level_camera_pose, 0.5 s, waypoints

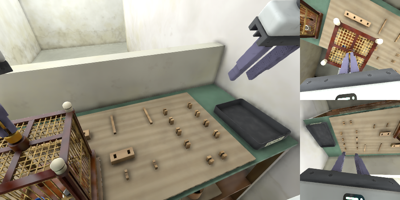R 235 161 323, -5 87 49, -100 0 -9, 39. L -315 234 207, 0 100 0, 62 0 79, 5. Base. Head -25 37. Camera 589, 0 60 80, 100 0 0
R559540331495587549400500491039 L421559302500600500562500579005 B500500500 E500500

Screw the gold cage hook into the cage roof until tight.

L421559302500600500597500522000
